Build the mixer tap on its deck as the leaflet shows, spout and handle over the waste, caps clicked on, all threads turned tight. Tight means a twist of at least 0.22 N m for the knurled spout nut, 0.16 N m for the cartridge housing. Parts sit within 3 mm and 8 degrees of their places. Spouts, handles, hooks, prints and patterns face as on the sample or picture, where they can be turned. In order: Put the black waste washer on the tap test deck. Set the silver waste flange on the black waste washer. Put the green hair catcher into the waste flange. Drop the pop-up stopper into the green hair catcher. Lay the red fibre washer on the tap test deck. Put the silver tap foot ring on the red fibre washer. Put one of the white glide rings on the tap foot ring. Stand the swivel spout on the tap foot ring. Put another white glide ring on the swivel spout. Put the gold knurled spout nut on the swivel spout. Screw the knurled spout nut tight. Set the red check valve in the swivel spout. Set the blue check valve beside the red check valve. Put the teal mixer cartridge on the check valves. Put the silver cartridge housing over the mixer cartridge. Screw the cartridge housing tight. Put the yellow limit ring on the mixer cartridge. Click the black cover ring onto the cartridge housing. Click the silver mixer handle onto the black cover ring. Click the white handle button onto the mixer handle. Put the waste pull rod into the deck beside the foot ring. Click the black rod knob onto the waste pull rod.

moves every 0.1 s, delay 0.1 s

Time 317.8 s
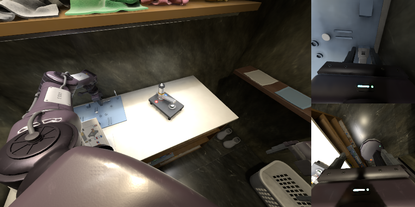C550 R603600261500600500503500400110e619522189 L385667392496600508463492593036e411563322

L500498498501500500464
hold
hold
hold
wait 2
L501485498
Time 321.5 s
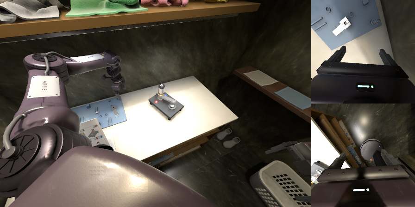C550 R602601261500600500503500400110e619523189 L436642393498600504515496599105e413548324

hold
hold
L500499498
hold
L500499498
L499500498
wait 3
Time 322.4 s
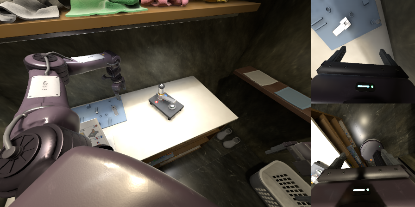C550 R602601261500600500503500400110e619523189 L435642393498600504515496599105e413548324

L497501496500504500460
L493504493499509499460
L489506491498513499460
L488508490498515499500
L487509489498517500460
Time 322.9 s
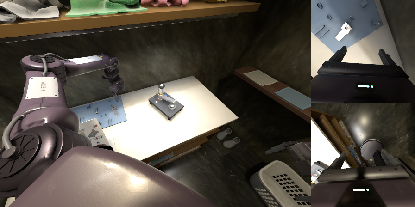C550 R602601261500600500503500400110e619523189 L431645390500600502533498595086e410548322

L486509488498517500460
L486509489499517500473
L486509489500517500500
L487508489500517500500
L486508489500517500500
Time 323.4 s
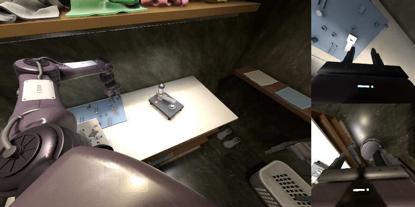C550 R602601261500600500503500400110e619523189 L424650385500600500559500581045e407549320

L486509489500517500500
L486509490500516500500
L488508491501515500500e493506494
L489507491500513500500e494507495
L492508493500510500500
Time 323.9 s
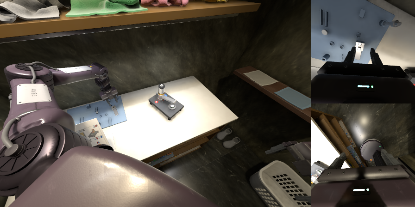C550 R602600261500600500503500400110e619523189 L417655380500600500581500559045e402551315

L496510496500506500500
L499509497
L500506498
L500503499
hold
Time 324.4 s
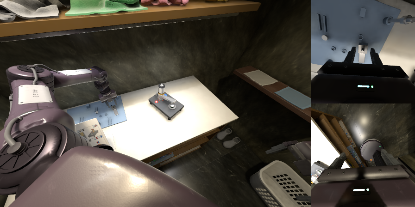C550 R603600261500600500503500400110e619522189 L415660379500600500585500553045e402553315

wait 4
L501498499
hold
hold
hold
L500504498505501503500
L500509498510501505500
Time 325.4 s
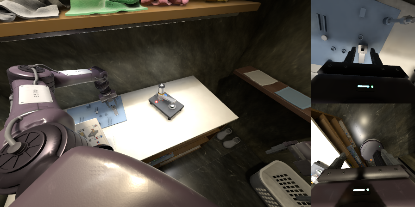C550 R602600261500600500503500400110e619522189 L415660379499600501585500553045e401553314

L501510497511501506500
L501507497511501507500
L501506497511500507500
L501505498511500506500
L501503498
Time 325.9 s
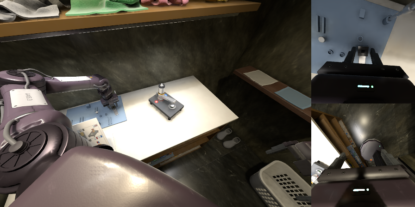C550 R603600261500600500503500400110e619522190 L416665378487597521585500552045e396554309

L501502499502501501500
hold
L500500499
hold
L500499498500500500460
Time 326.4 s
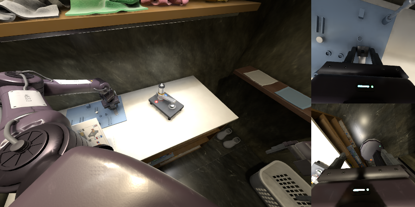C550 R603600261500600500503500400110e619522190 L416666378485596525586500551045e396554309

L500499498500500500460
L500499499500500500460
L500499499500500500460
L501499499501500500468
hold
hold
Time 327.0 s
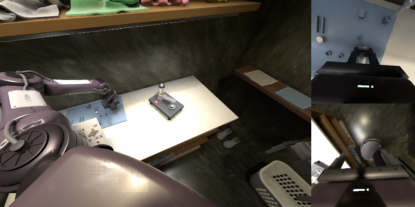C550 R603600261500600500503500400110e619522190 L416666378485596525586500551032e396554309

hold
hold
hold
L500499499500499500510
hold
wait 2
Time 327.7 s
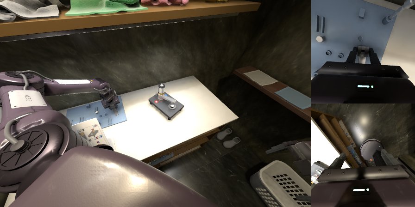C550 R603600261500600500503500400110e619522190 L416666378485596525586500552042e396554309

L500499499502500501500
L500499499505500503500
L500499498508500505500
L500499499512500507500
L500499499514500508500
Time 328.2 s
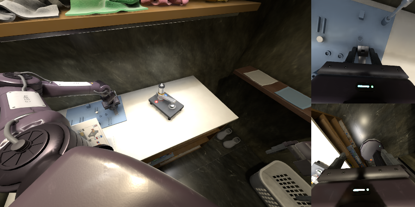C550 R603600261500600500503500400110e619522190 L416666378479591536586500552042e394554307

L500499499515500509500
L499499499515500509500
L500498500515501509500
L500499499513501508500e504506502
L501499499510500506500
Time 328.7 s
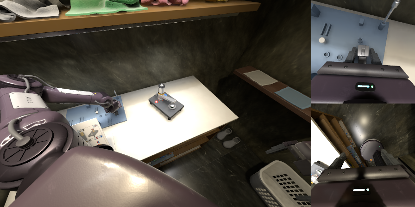C550 R603600261500600500503500400110e619522190 L416666378466575556586500551042e394556307

L499499498506500503500
L500498500503500501500
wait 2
L500500499500500500460
L500499499500500500460
L500499499500500500460
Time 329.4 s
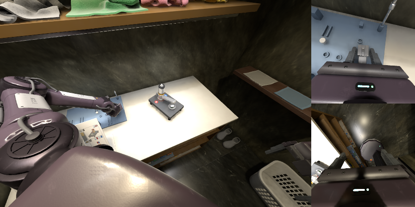C550 R603601261500600500503500400110e619523190 L416667378463569562586500551042e395558308

hold
L500499499500500500468
hold
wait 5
L501497499497498498500
L501494499494496496500
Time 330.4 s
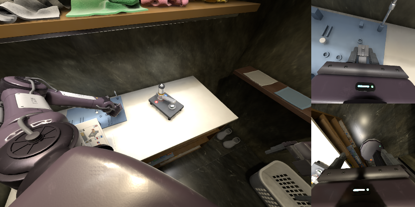C550 R603601261500600500503500400110e619523190 L416667378463570561586500552032e395558308

L500493499492493494500
L500494498490491493500
L502494497488491492500
L503494496488491491500
L503496495489490490500
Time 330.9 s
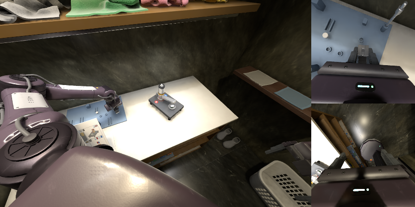C550 R603601261500600500503500400110e619523190 L416664378466584542577500563032e395557309

L504496496490490490500
L504496496490491490500
L505496495490491490500
L505497494490491489500
L506497495491491488500
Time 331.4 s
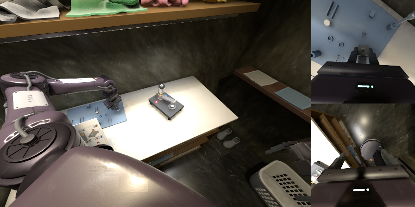C550 R603601261500600500503500400110e619523190 L419663375480597517563500577032e397556311

L506497495491491488500
L505497494492491488500
L505497494492491488500
L505497494492490488500
L506498494493490487500
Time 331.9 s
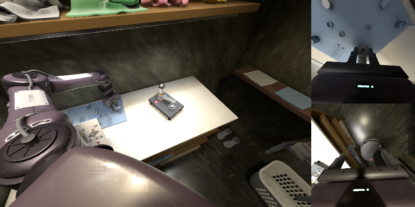C550 R603601261500600500503500400110e619523190 L422662373502600499548500588032e399556312

L505499493494491487500
L505499494494491487500
L505498495495491487500
L505499495495491486500
L505500494495490486500
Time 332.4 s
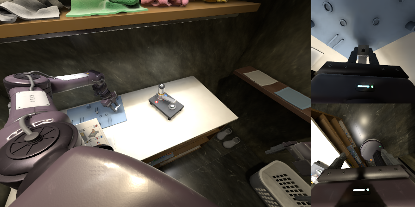C550 R603601261500600500503500400110e619523189 L425662370528596491532500595032e398558311

L505500495496490486500
L504500495497491486500
L503500496498491486500
L503501496498491485500
L502502497498491485500
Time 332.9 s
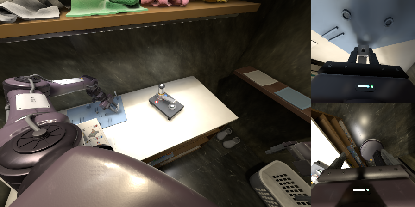C550 R603601261500600500503500400110e619523190 L427663369554584492515500599032e396560309

L502502497499491486500
L501503498499492489500
L500504498500495492500
L501502498500497495500
hold
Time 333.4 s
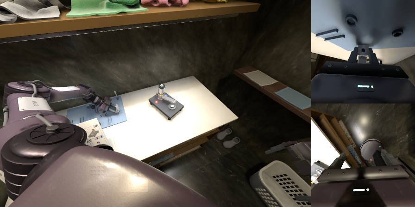C550 R603601261500600500503500400110e620523190 L427665368570572498503500600032e395562307

hold
hold
L500500499
L500502499
L500502499
L500501498500500500511
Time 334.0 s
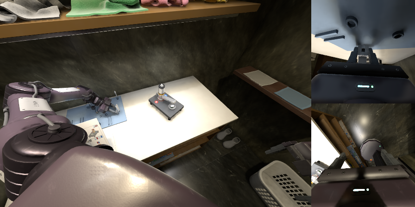C550 R603601261500600500503500400110e619523190 L427666368570572498502500600032e395563307

hold
L501500498
hold
hold
hold
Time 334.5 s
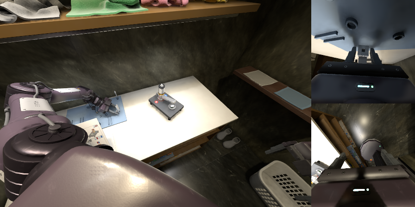C550 R603601261500600500503500400110e619523190 L427666368570572498502500600043e396563307

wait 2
L500497499501500504500
L500496499501500508500
L500496499500500513500
L501497498500500516500
L501497499501501517500
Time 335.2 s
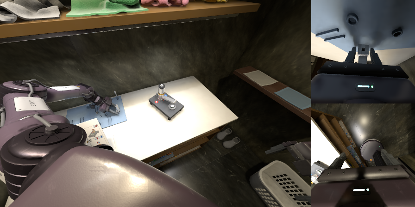C550 R603601261500600500503500400110e620523190 L427665368558581499502500600043e394559306

L500497499501501518500
L500497499500500518500
L500497499500500518500
L500498498501500518500
L500499498501500517500
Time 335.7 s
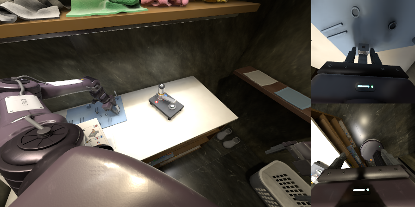C550 R603601261500600500503500400110e619523190 L427664368532595499503500600043e394557306

L500499499500500517500
L501499499500500518500e512501514
L501498499501500518500
L500498500501500518500
L499500498500500518500
